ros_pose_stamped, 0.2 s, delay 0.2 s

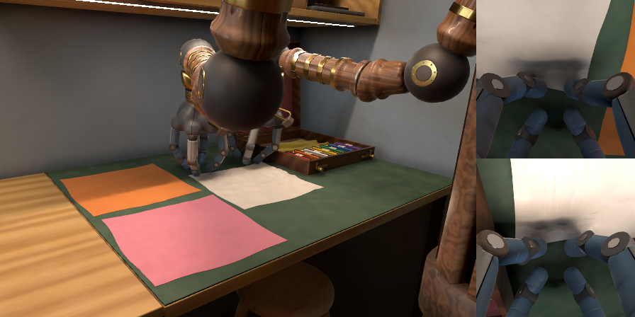R 697 -58 25, 16 17 -97, 55 81 23, 36, tips 0 -27 179, 27 0 179, 0 28 178, -27 0 179. L 667 107 25, 21 -10 -97, -79 57 -23, 36, tips 0 27 179, 28 0 179, 0 -28 179, -27 0 179. Base. Camera -223 471 324, 85 -46 -28, -47 -88 3
right_pose: {position: {x: 0.6971, y: -0.0576, z: 0.0246}, orientation: {x: 0.293, y: 0.949, z: 0.104, w: 0.052}}
right_gripper: {position: 0.0355}
right_thumb: {thumb_x: 0.0000, thumb_y: -0.0275, thumb_z: 0.1789}
right_index: {index_x: 0.0272, index_y: 0.0002, index_z: 0.1786}
right_middle: {middle_x: 0.0002, middle_y: 0.0276, middle_z: 0.1785}
right_ring: {ring_x: -0.0275, ring_y: 0.0003, ring_z: 0.1789}
left_pose: {position: {x: 0.6666, y: 0.1070, z: 0.0248}, orientation: {x: -0.455, y: 0.883, z: -0.093, w: 0.069}}
left_gripper: {position: 0.0357}
left_thumb: {thumb_x: 0.0000, thumb_y: 0.0272, thumb_z: 0.1792}
left_index: {index_x: 0.0277, index_y: 0.0001, index_z: 0.1788}
left_middle: {middle_x: 0.0001, middle_y: -0.0281, middle_z: 0.1787}
left_ring: {ring_x: -0.0274, ring_y: 0.0000, ring_z: 0.1787}
base: {forward: 0.0000, left: 0.0000, turn_left: 0.000}

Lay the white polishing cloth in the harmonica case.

right_pose: {position: {x: 0.6888, y: -0.0582, z: 0.0328}, orientation: {x: 0.293, y: 0.949, z: 0.103, w: 0.049}}
right_gripper: {position: 0.0375}
right_thumb: {thumb_x: 0.0000, thumb_y: -0.0292, thumb_z: 0.1790}
right_index: {index_x: 0.0288, index_y: 0.0002, index_z: 0.1786}
right_middle: {middle_x: 0.0002, middle_y: 0.0292, middle_z: 0.1785}
right_ring: {ring_x: -0.0291, ring_y: 0.0003, ring_z: 0.1789}
left_pose: {position: {x: 0.6595, y: 0.1056, z: 0.0331}, orientation: {x: -0.451, y: 0.885, z: -0.094, w: 0.065}}
left_gripper: {position: 0.0376}
left_thumb: {thumb_x: 0.0000, thumb_y: 0.0291, thumb_z: 0.1792}
left_index: {index_x: 0.0282, index_y: 0.0001, index_z: 0.1789}
left_middle: {middle_x: 0.0001, middle_y: -0.0291, middle_z: 0.1786}
left_ring: {ring_x: -0.0290, ring_y: 0.0000, ring_z: 0.1787}
base: {forward: -0.0001, left: 0.0000, turn_left: 0.000}
